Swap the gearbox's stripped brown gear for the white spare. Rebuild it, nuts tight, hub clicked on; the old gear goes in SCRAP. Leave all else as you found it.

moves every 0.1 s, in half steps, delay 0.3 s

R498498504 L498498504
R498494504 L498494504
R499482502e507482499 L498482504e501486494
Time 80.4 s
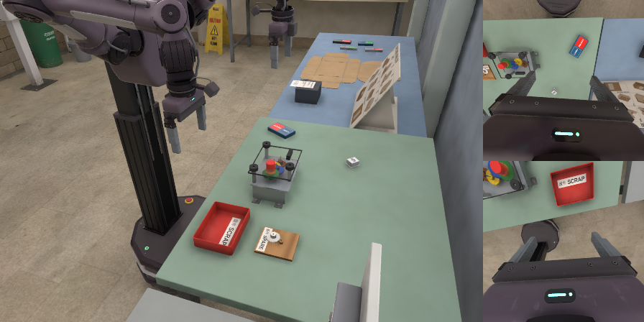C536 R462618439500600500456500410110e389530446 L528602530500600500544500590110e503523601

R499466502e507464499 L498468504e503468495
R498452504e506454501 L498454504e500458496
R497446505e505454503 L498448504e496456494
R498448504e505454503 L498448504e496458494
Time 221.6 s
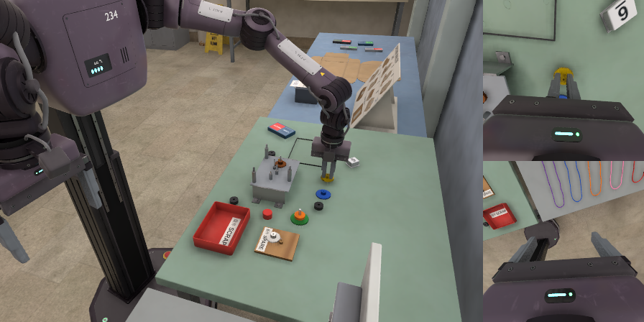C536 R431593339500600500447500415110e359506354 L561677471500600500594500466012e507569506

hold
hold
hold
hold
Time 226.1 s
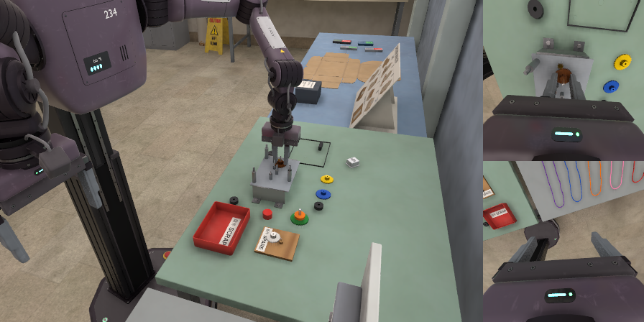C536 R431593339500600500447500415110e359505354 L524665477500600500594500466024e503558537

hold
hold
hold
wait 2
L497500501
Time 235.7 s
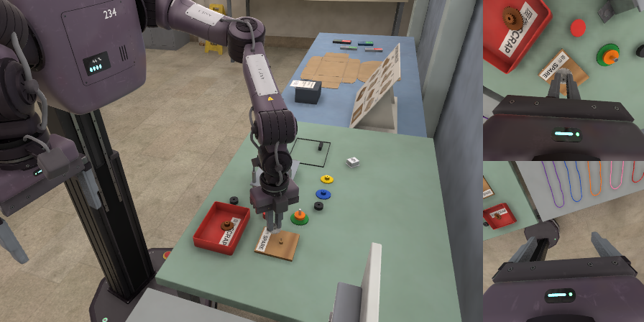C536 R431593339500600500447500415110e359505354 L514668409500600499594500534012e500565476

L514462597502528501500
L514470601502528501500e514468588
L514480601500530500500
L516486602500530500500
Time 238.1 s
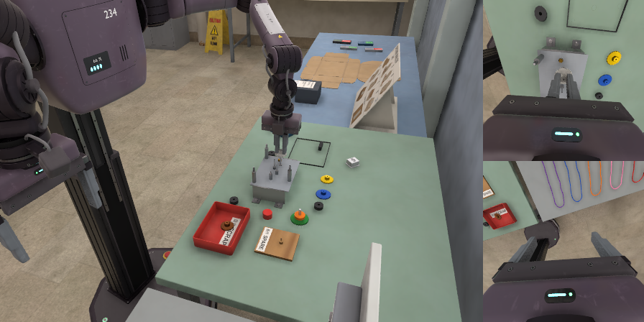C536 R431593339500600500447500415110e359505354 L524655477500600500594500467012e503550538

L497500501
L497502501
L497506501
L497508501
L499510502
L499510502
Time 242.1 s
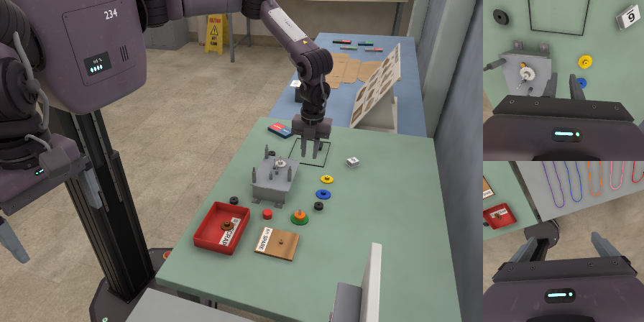C536 R431593339500600500447500415110e359505354 L548659473499600500594501467024e508553523

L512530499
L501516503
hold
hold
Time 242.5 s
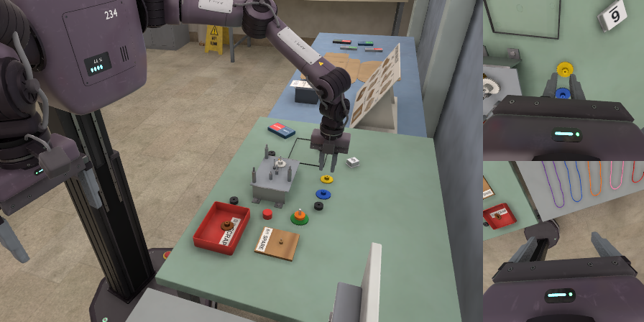C536 R431593339500600500447500415110e359505354 L561671470499600500594501467024e509562509

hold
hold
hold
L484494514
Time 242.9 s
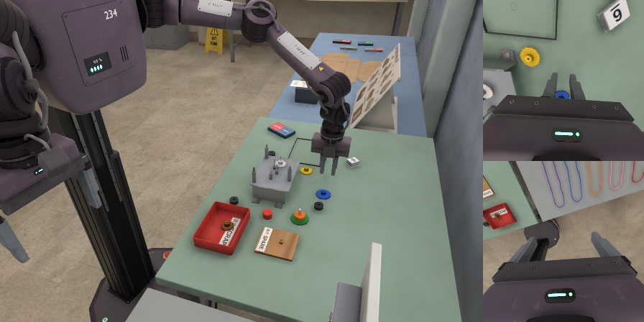C536 R431593339500600500447500415110e359505354 L561673471500600500594500466024e508563507

L467492530
L447492547e498476571
L435496554
L443512547
L465526529
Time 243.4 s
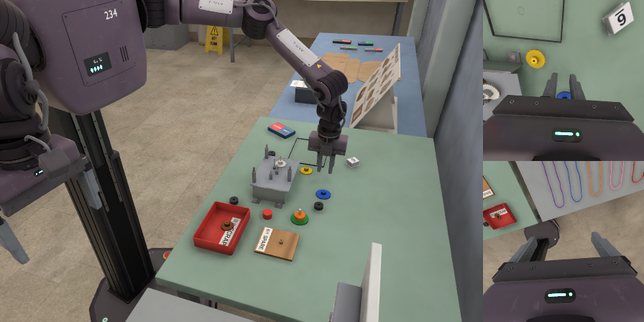C536 R431593338500600500447500415110e359505354 L558672473500600500594500467024e508561513

L482530513
L495526502
L498514499
hold
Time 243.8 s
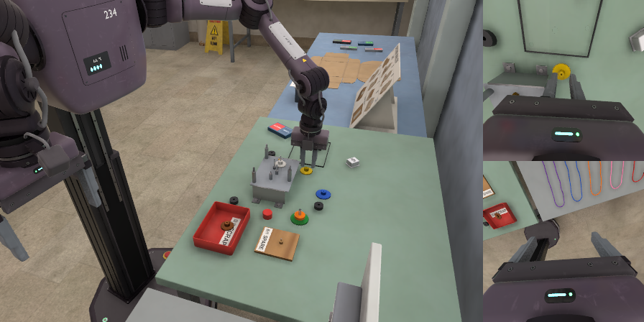C536 R430593339500600500447500415110e359505354 L547674483500600500594500467024e507559527

hold
L498498504500500500476
L499498502
hold
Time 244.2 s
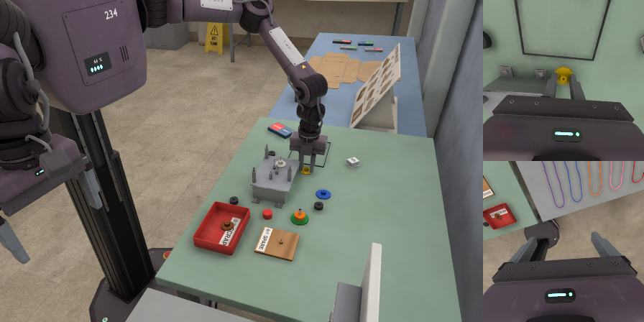C536 R431593339500600500447500415110e359505354 L546678483500600500594500467024e507561526

hold
hold
hold
hold
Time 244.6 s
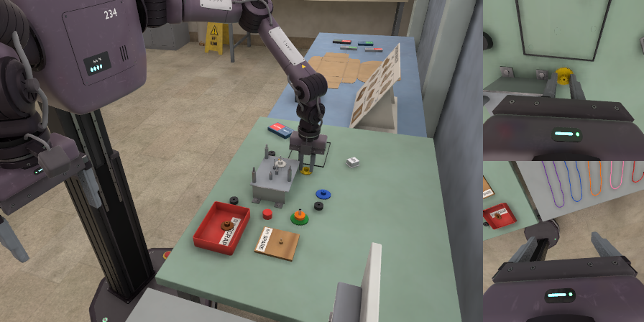C536 R431593339500600500447500415110e359505354 L546678483500600500594500466024e507561526

hold
hold
L497482501
L497460501
L497434501
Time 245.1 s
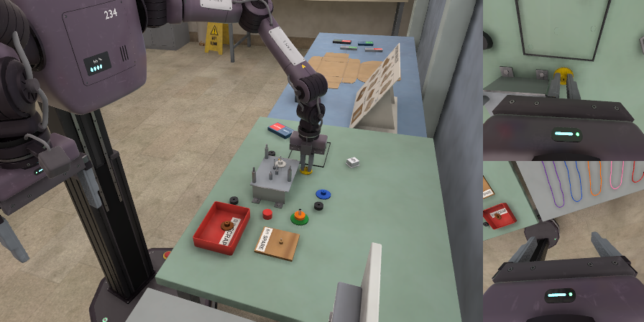C536 R431593339500600500447500415110e359505354 L546678483500600500594500467012e507561526

L496414500
L490400497e496454525
L486398497e495454524
L482398495e492458521
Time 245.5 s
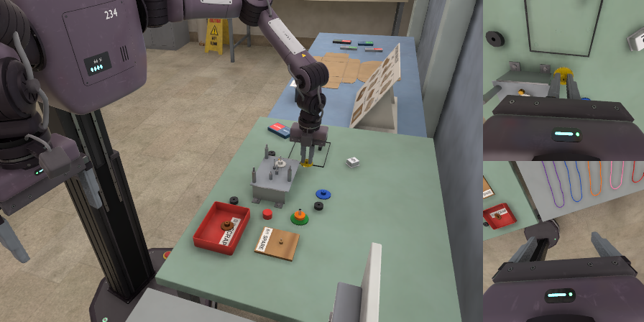C536 R431593339500600500447500415110e359505354 L546668483500600500594500467012e506557529

L477398493
L471400490
L464406486e492464512
L453416483e493464505
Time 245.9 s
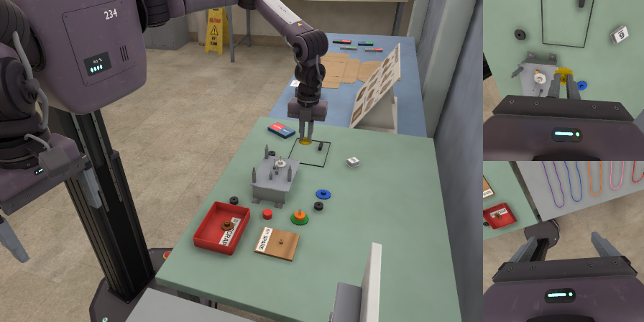C536 R431593339500600500447500415110e359505354 L543645482500600500594500467012e504547537

L445432481
L441466479
L442502477
L447542480
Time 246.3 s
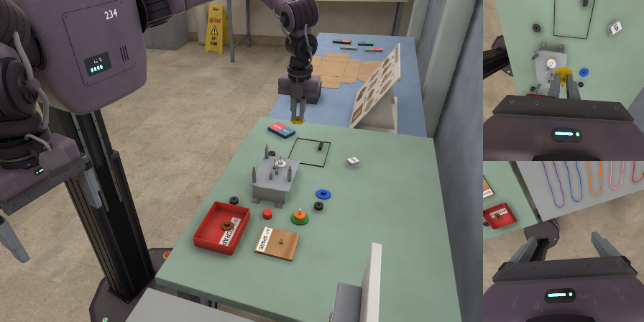C536 R431593339500600500447500415110e359505354 L535626479500600500594500467012e501540541

L456572485
L468592488
L477596493
L487586498e512528477
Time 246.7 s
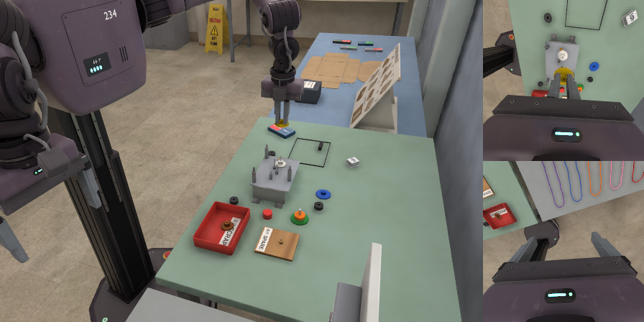C536 R431593339500600500447500415110e359506354 L523630474500600500594500467012e501540541

L493570501e510520480
L497548501
L497530501
L497512501
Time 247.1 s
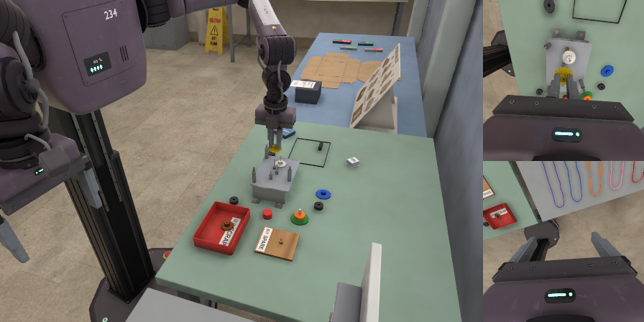C536 R431593339500600500447500415110e359505354 L519648472499600501594501467012e504547537

hold
hold
L499498502
L499500502
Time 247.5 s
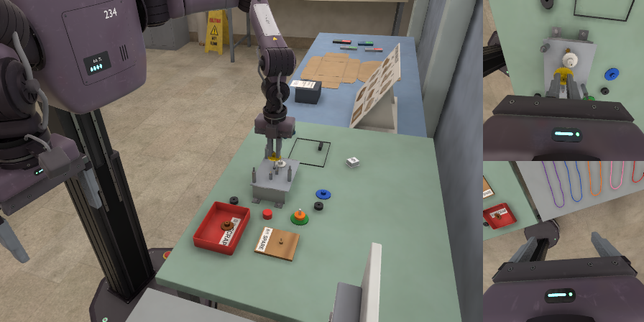C536 R431593339500600500447500415110e359505354 L519655472500600500594500466012e505549535

L499502502
L499506502
L499510502
L499510502
L497508501
L499510502
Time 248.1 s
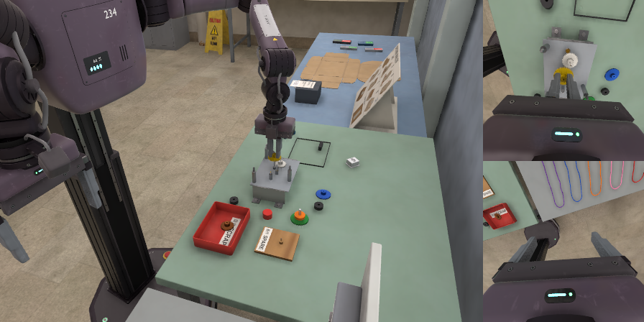C536 R431593339500600500447500415110e359505354 L519656472500600500594500467012e505550535

L499510502
L498510504
L498510504
L499510502
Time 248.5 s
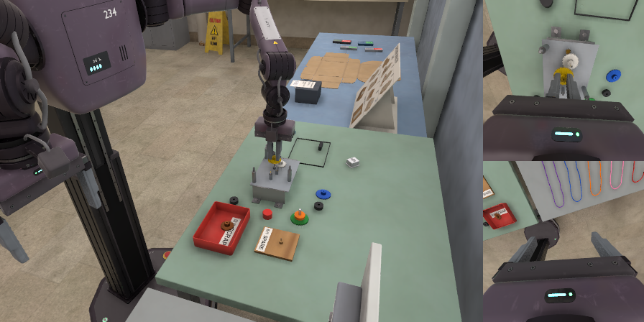C536 R431593339500600500447500415110e359505354 L519658472500600500594500467012e505551534

L499510502
L499510502
L499510502
L499510502
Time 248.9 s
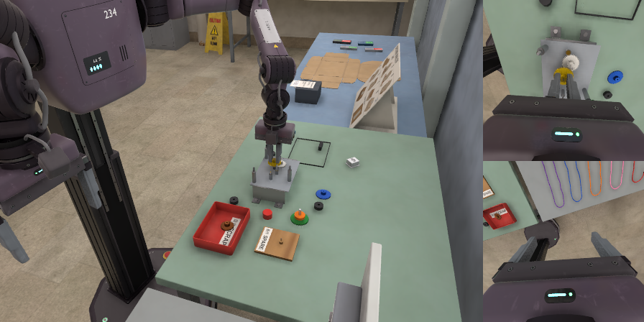C536 R431593339500600500447500415110e359505354 L519661472500600500594500466012e505552534

L499508502
L499504502
hold
hold
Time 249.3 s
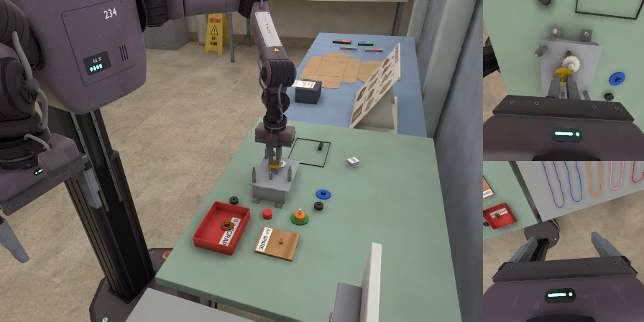C536 R431593339500600500447500415110e359505354 L519663472500600500594500466012e505553533

L499500502500500500512
hold
hold
hold
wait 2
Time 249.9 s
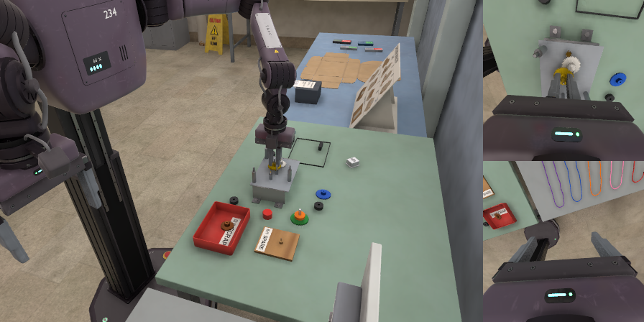C536 R431593339500600500447500415110e359505354 L519664472500600500594500467012e506553533

L497498501
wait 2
L499480502
L499462502
L505450498
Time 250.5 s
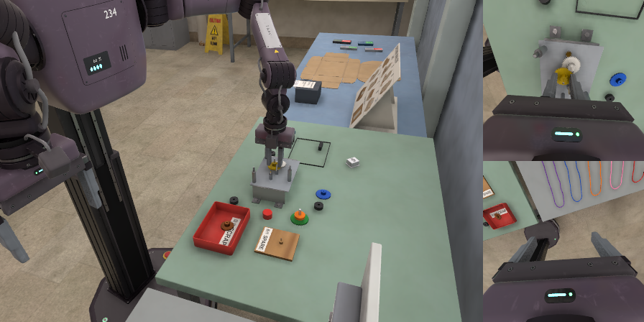C536 R431593339500600500447500415110e359505354 L519664472500600500594500466024e506553533

L518450491e503474495
L544468475
L571492462
L584516453
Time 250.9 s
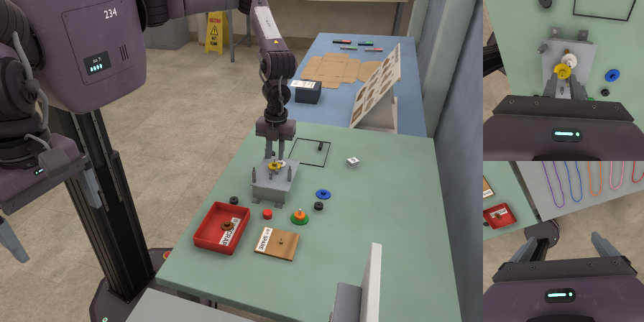C536 R431593339500600500447500415110e359505354 L520656472500600500594500467024e505551535

L587530452
L583544455
L577550458
L564554467
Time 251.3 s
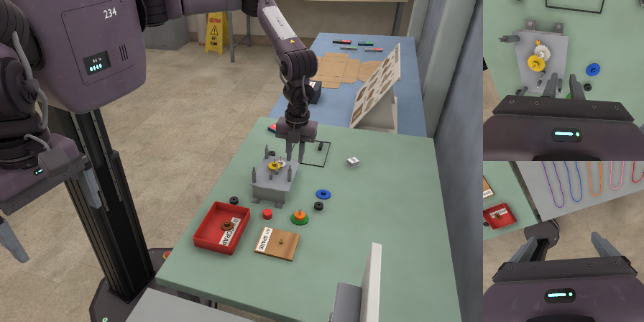C536 R431593339500600500447500415110e359505354 L536656463499600500594501467024e508550524

L547552477499500497500
L527542487
L511528496
L502514501
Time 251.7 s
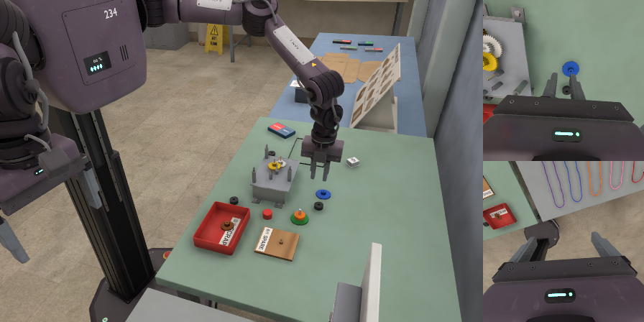C536 R431593339500600500447500415110e359505354 L552667454499600500594501467024e509558504

L498504504
hold
hold
hold
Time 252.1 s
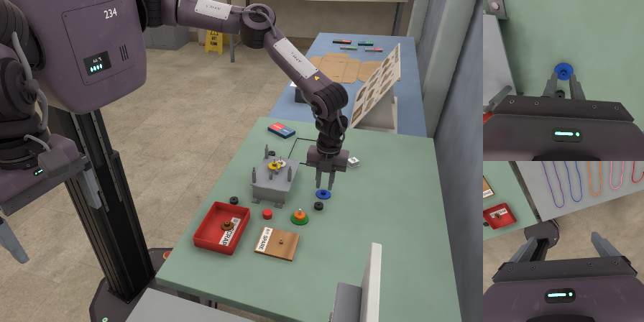C536 R431593339500600500447500415110e359505354 L555673453500600500594500467024e507564496

hold
hold
L497500505
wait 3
L497510501
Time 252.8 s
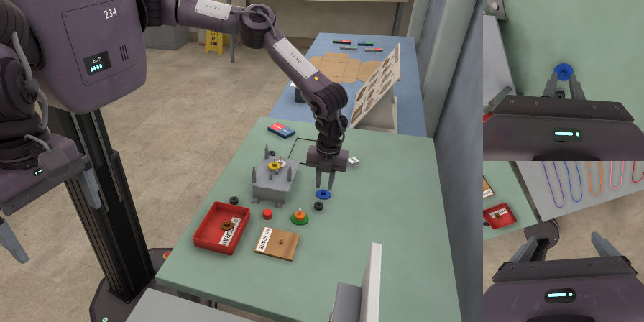C536 R431593339500600500447500415110e359505354 L555673453500600500594500467024e507564496

L497522501
L497524501
L498518504
L498508504
hold
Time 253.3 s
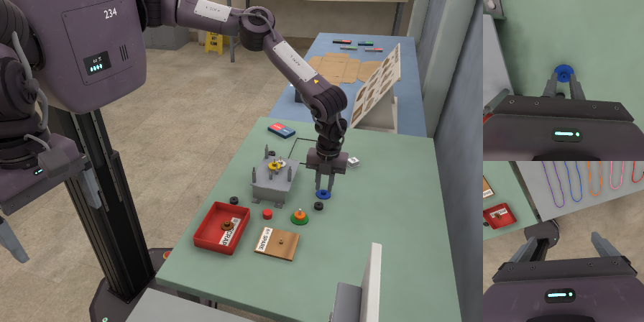C536 R431593339500600500447500415110e359505354 L555675453500600500594500466024e506566495

L496498503
L496498503500500500476
hold
hold
hold
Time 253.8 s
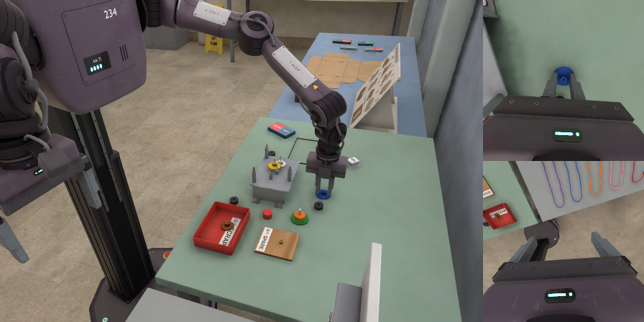C536 R431593339500600500447500415110e359505354 L555678453500600500594500466024e506568494

hold
hold
hold
hold
hold
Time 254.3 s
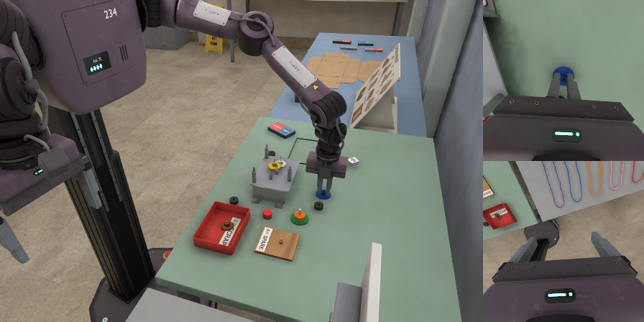C536 R431593339500600500447500415110e359505354 L555678453500600500594500466012e506568493

hold
L496480503
L496456504e511464514
L487428507
L474410512
L458404517
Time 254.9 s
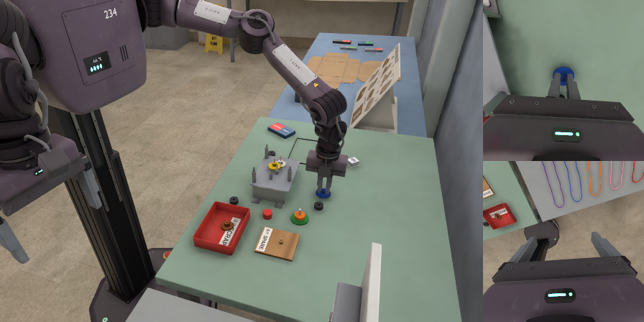C536 R431593339500600500447500415110e359505354 L555675453500600500594500467012e506567494

L444408523
L427422528
L415440531
L407466534e490480564
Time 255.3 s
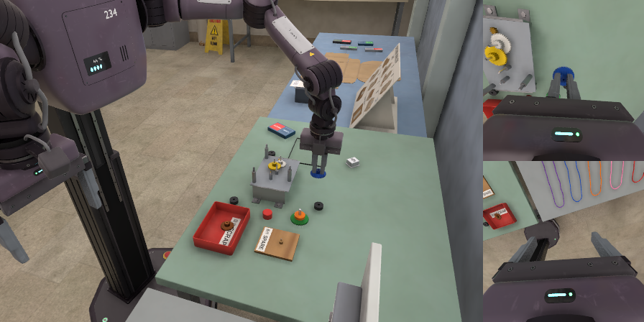C536 R431593339500600500447500415110e359505354 L548657455501600500594499467012e510553507

L407492534e490490551
L423524528
L445544520
L470544510
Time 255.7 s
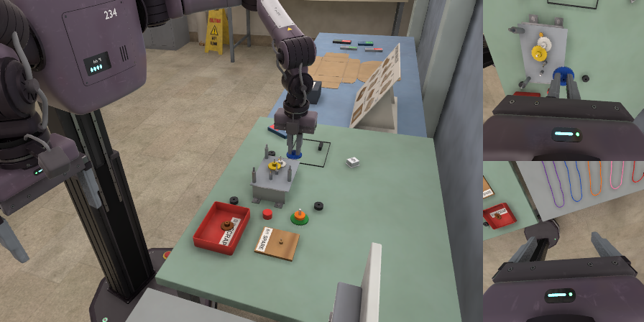C536 R431593339500600500447500415110e359505354 L530646462501600500594499466012e508546524

L489530504
L496516503
hold
hold
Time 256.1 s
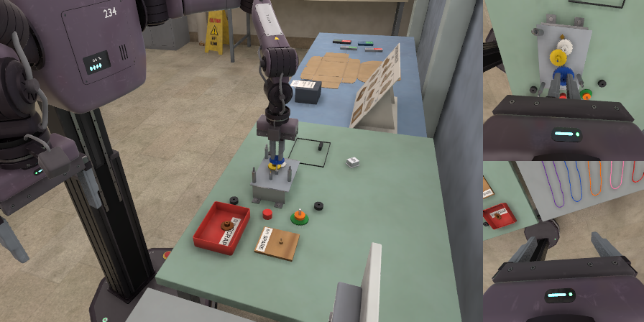C536 R431593339500600500447500415110e359505354 L520654465500600500594500466012e507549529

hold
hold
L501500503
L501504503
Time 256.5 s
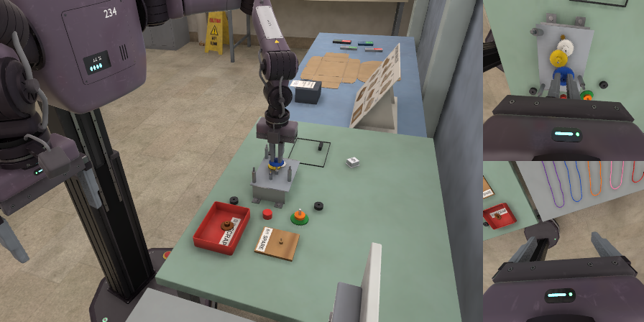C536 R431593339500600500447500415110e359505354 L520655465500600500594500466012e507550529

L499506502
L499508502
L499510502
L497510501
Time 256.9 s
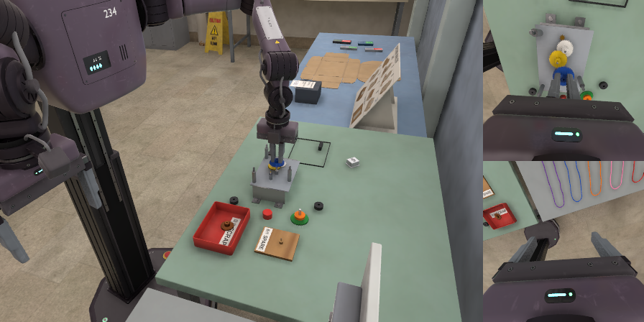C536 R431593339500600500447500415110e359505354 L520656465500600500594500467012e507550529

L497508501
L499508502
L499510502
L499510502
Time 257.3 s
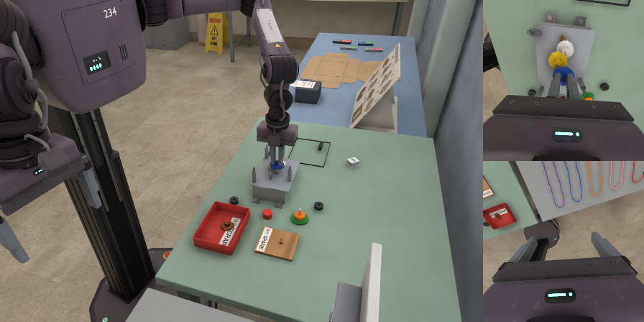C536 R431593339500600500447500415110e359505354 L520658465500600500594500466012e507551528

L499508502
L499508502
L497510501
L497508501
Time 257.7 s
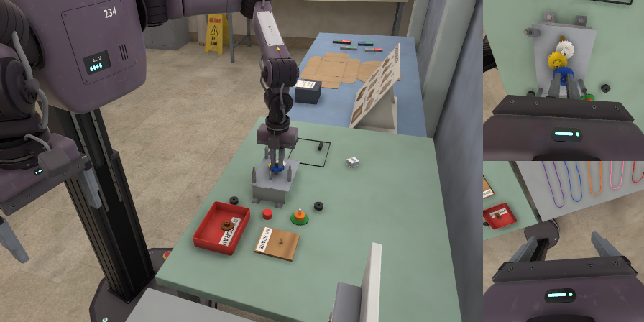C536 R431593339500600500447500415110e359505354 L520660465500600500594500466012e507552527

L499504502
hold
hold
L499498502500500500512
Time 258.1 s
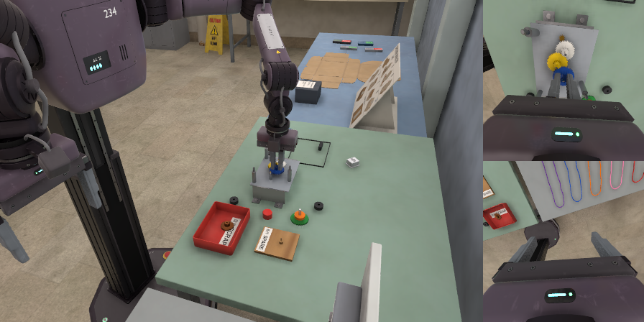C536 R431593339500600500447500415110e359505354 L520662465500600500594500466012e507553527

hold
hold
hold
hold
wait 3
